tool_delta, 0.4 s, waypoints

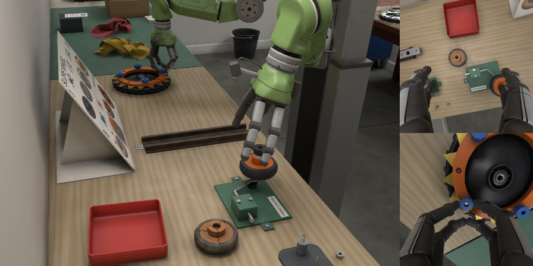R -128 564 1547, 0 100 0, -95 0 31, 20, tips 18 -18 147, 18 18 147, -18 6 142, -18 -7 142. L 103 407 725, -31 95 -9, -3 8 100, 126, tips 18 74 147, 18 -74 147, -18 -74 147, -18 74 147. Base. Camera 1438, 1 48 88, 100 -1 0

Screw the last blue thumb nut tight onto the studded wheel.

R500498500500500517506t500496500i500503500m500503500r500497500 L500500500 B500500500
